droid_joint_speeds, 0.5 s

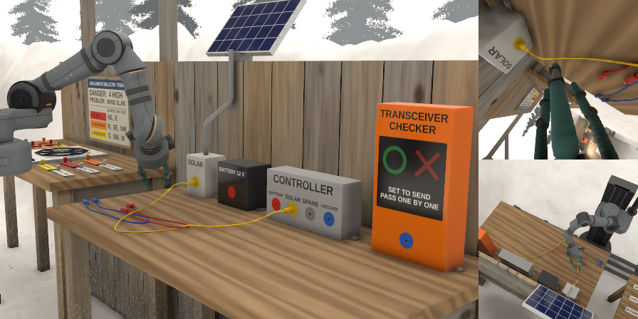R joints -20 72 54 111 46 68 -92, 560 -30 96, 47 64 -61, -35 -50 -79, 59. Torso joints 793. Base. Camera -397 -1595 452, 63 76 -16, 77 -64 0

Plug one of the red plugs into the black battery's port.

[0.35, -0.40, 0.14, -0.33, -0.74, 0.33, -0.08, 0.54, 0.000, 0.000, 0.000, 0.000]
